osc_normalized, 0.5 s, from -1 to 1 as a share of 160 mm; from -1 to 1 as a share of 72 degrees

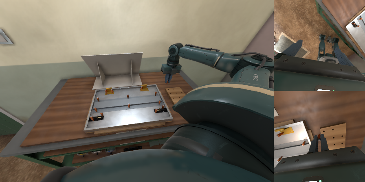R 366 -548 113, 0 0 -100, -50 -86 0, 10. L 333 249 372, 0 0 -100, 0 -100 0, 110. Base. Head -39 42. Camera 94 -53 486, 58 -47 -67, -63 -78 0

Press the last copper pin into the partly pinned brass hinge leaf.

[0.407, 0.480, -0.007, 0.000, 0.000, 0.000, 1.00, 0.000, 0.000, 0.000, 0.000, 0.000, 0.000, -1.00, 0.000, 0.000, 0.000, 0.000, 0.000]
